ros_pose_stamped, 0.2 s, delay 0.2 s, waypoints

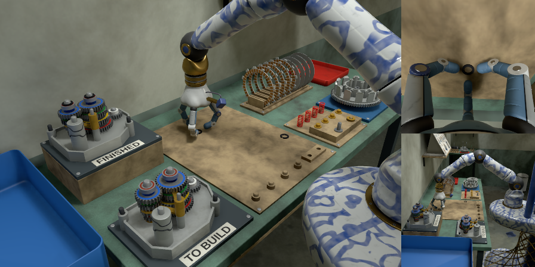R 590 202 7, 0 0 -100, 12 99 0, 36, tips 0 -26 133, 22 13 133, -23 13 133. Base. Camera -231 552 528, 79 -34 -51, -42 -91 -3
pose: {position: {x: 0.5904, y: 0.2020, z: 0.0073}, orientation: {x: 0.061, y: 0.998, z: -0.001, w: 0.002}}
gripper: {position: 0.0361}
thumb: {thumb_x: 0.0000, thumb_y: -0.0260, thumb_z: 0.1326}
index: {index_x: 0.0224, index_y: 0.0131, index_z: 0.1327}
middle: {middle_x: -0.0227, middle_y: 0.0130, middle_z: 0.1327}
base: {forward: 0.0000, left: 0.0000, turn_left: 0.000}

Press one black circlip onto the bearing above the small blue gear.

pose: {position: {x: 0.5901, y: 0.2022, z: -0.0001}, orientation: {x: 0.062, y: 0.998, z: -0.001, w: 0.004}}
gripper: {position: 0.0362}
thumb: {thumb_x: 0.0000, thumb_y: -0.0259, thumb_z: 0.1326}
index: {index_x: 0.0225, index_y: 0.0131, index_z: 0.1330}
middle: {middle_x: -0.0225, middle_y: 0.0130, middle_z: 0.1330}
base: {forward: 0.0004, left: -0.0006, turn_left: 0.000}
